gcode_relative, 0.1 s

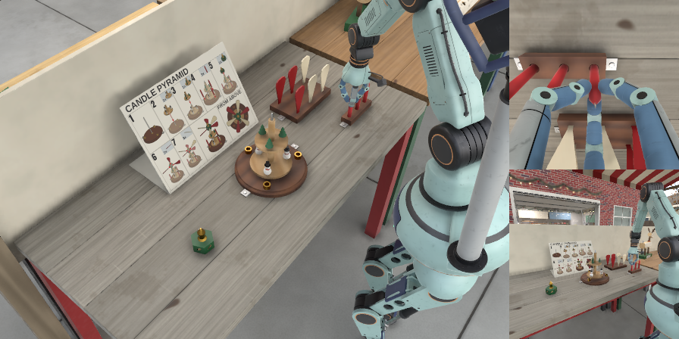R 287 -337 93, 0 -1 -100, 76 65 0, 11, tips 0 -12 147, 12 7 148, -12 7 147. Base. Camera 165 963 1149, 23 -63 -74, -94 -33 -1

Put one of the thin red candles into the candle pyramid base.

G91 G1 X0.0 Y0.0 Z0.0 A0.0 B0.0 C0.0 S0.0
M100 (thumb) 0.0 6.5 -3.4
M100 (index) -7.9 -4.6 -5.3
M100 (middle) 6.4 -4.2 -5.3
